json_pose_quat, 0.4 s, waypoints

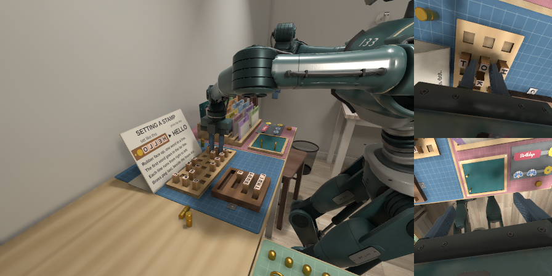R 331 -118 231, 0 0 -100, 0 -100 0, 110. L 513 71 40, 0 0 -100, -100 10 0, 26. Base. Camera 281 717 387, 35 -84 -40, -92 -38 -1
{"right": {"position": [0.331, -0.118, 0.231], "rotation": [0.000, 1.000, 0.000, 0.000], "gripper": 0.110}, "left": {"position": [0.513, 0.071, 0.040], "rotation": [0.000, 0.672, -0.740, -0.001], "gripper": 0.026}, "base": [0.000, 0.000, 0.000]}

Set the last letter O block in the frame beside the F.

{"left": {"gripper": 0.000}}
